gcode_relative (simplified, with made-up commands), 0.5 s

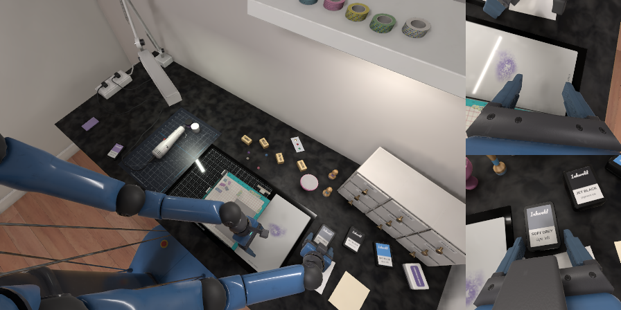R 622 -455 18, 65 7 -75, 11 -99 0, 76. L 442 -289 71, 10 -49 -87, -98 -21 0, 76. Camera 335 -348 985, 29 39 -88, 73 -68 -6

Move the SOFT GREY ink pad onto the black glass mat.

T1 G91 G1 X0.1 Y0.0 Z0.0 A0.1 B0.2 C0.0 S71.1
